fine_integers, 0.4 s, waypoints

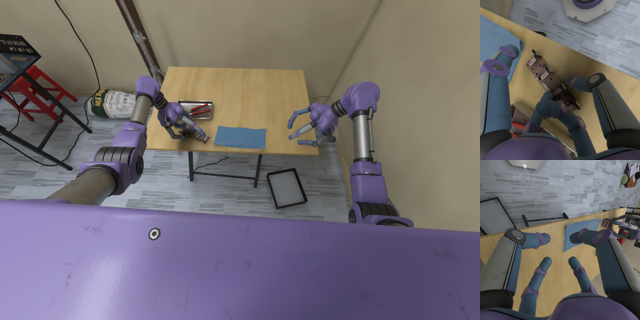R 595 -208 135, -1 59 -81, 71 58 41, 60, tips 0 -39 179, 40 0 179, 0 40 179, -40 0 179. L 649 311 23, -12 -42 -90, -94 34 -3, 37, tips 0 30 180, 110 0 179, 8 -27 179, 26 0 113. Camera 85 4 791, 48 3 -88, 7 -100 0
59452,-20789,13451,-10602,-25697,-8280,5975,0,-3948,17860,3978,5,17883,23,3987,17932,-3979,29,17885,64858,31062,2349,15782,-22673,4017,3651,0,2959,18040,10970,-2,17898,793,-2652,17912,2628,-8,11275

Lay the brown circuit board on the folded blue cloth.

59444,-20785,13455,-10678,-25707,-8394,6033,0,-3946,17865,3941,-17,17905,32,3999,17927,-3960,28,17884,64281,31430,3132,15369,-22919,5735,3577,0,2738,17941,10948,-2,17847,55,-2761,17933,2622,-4,11306
